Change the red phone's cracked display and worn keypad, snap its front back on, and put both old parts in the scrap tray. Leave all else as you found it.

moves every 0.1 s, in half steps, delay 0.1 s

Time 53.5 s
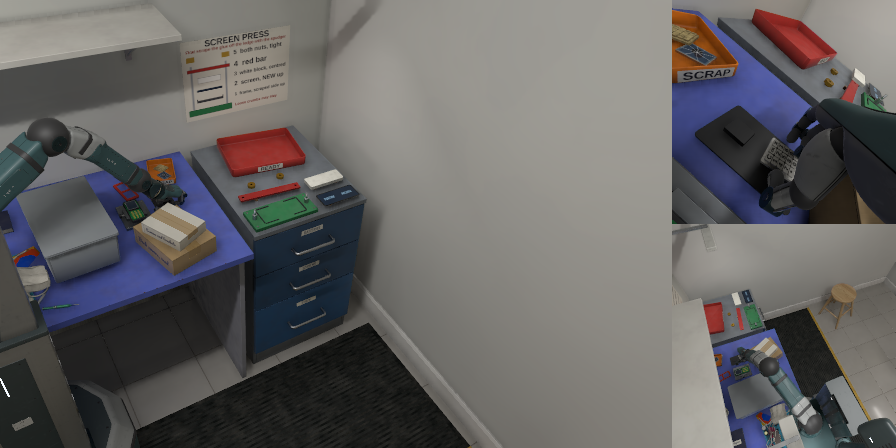C541 R387834639489599513576500565027t516518607i516576607m506544574e339717562

hold
hold
Rt501505500i501495501
hold
hold
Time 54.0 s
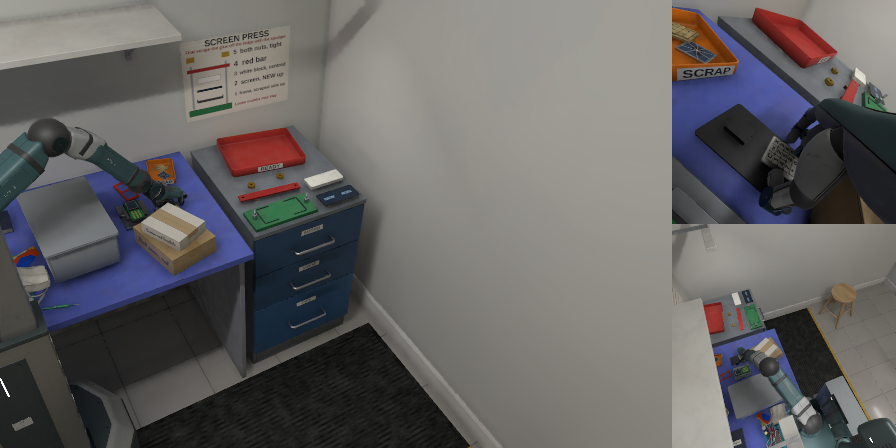C541 R387835639489599513576500565024t517520607i517574608m506544574e339717563

Rt500502500i501495500
Ri500494500
Rt499498500i500497500
Rt500499499i500498498
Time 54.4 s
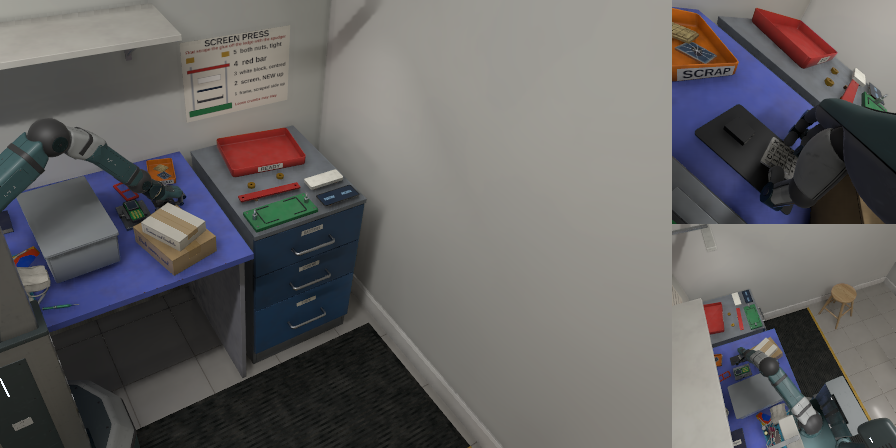C541 R387834639489599513576500565019t517522607i517569609m506544574e339717563

Rt500503498i501497497m500500497
Rt501506498i501496497
Rm500500497
Rt500506498i501493498m500500497
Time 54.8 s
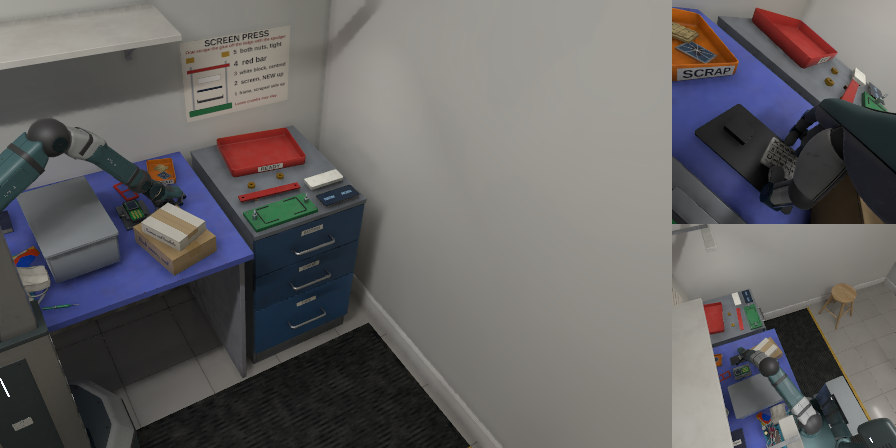C541 R387835639489599513576500565019t517522606i517569607m506544571e339717563

R506500495503504503500i501492498m500500497
R506500493506508504500m500500497
R506500493507510506500m500500497
R506502493508512507500
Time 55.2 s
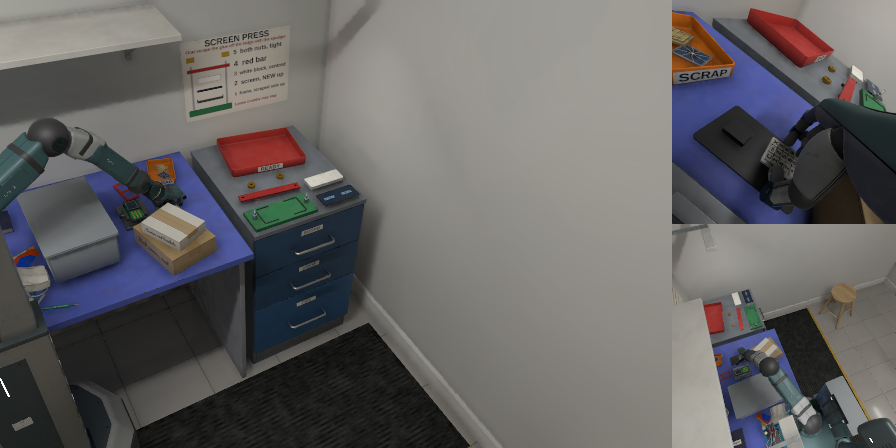C541 R387834639488598516579500562019t517523607i517569608m506544568e339717562

R506502493510514508500m500500497
R506502493510514508500
R506502495510514507500m500500497
R506502495509510505500
